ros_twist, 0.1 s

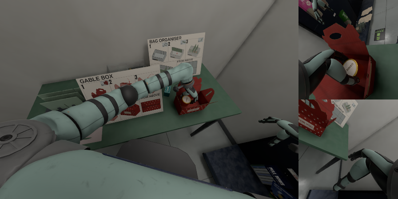R 318 -448 162, 0 0 -100, 100 0 0, 81, tips 13 -10 103, 18 89 104, 3 90 105. L 456 -123 97, 2 14 -99, 19 97 14, 50, tips 13 -7 104, 18 -70 105, 3 -70 105. Base. Camera 92 14 609, 52 14 -84, 23 -97 -2

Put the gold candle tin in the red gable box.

right_twist: {linear: {x: 0.000, y: 0.000, z: 0.000}, angular: {x: 0.00, y: 0.00, z: 0.00}}
right_gripper: {position: 0.081}
right_thumb: {thumb_x: 0.000, thumb_y: 0.000, thumb_z: 0.000}
right_index: {index_x: 0.000, index_y: 0.000, index_z: 0.000}
right_middle: {middle_x: 0.000, middle_y: 0.000, middle_z: 0.000}
left_twist: {linear: {x: 0.001, y: 0.000, z: -0.148}, angular: {x: 0.00, y: 0.00, z: 0.00}}
left_gripper: {position: 0.035}
left_thumb: {thumb_x: 0.000, thumb_y: 0.000, thumb_z: 0.000}
left_index: {index_x: 0.000, index_y: 0.000, index_z: 0.000}
left_middle: {middle_x: 0.000, middle_y: 0.000, middle_z: 0.000}
cmd_vel: {linear: {x: 0.000, y: 0.000}, angular: {z: 0.00}}
